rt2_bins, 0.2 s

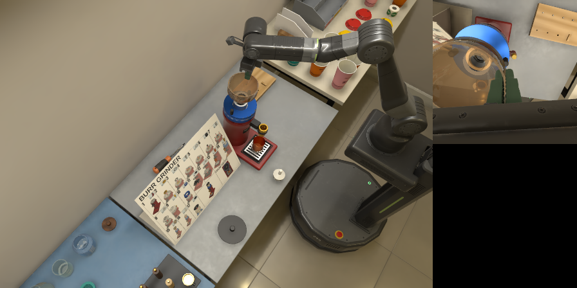R 639 249 403, -1 -1 -100, 27 -96 0, 3. Base. Camera 235 1036 1450, 27 -39 -88, -79 -61 3

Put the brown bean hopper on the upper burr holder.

0 128 128 124 128 128 128 254 128 128 128
